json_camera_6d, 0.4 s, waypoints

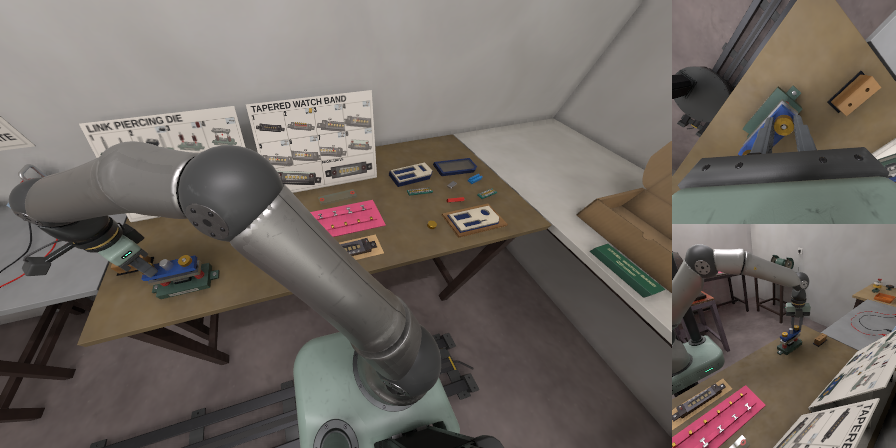R -451 104 529, 0 62 78, -88 -38 30, 27. Base. Camera 586, 0 -62 -79
{"arm": {"position": [-0.451, 0.104, 0.529], "rotation": [-0.478, 0.686, -0.548, -0.878, -0.376, 0.295], "gripper": 0.027}, "base": [0.000, 0.000, 0.000]}

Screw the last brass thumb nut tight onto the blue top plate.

{"arm": {"position": [-0.451, 0.103, 0.529], "rotation": [-0.980, 0.154, -0.122, -0.197, -0.768, 0.610], "gripper": 0.018}, "base": [0.000, 0.000, 0.000]}
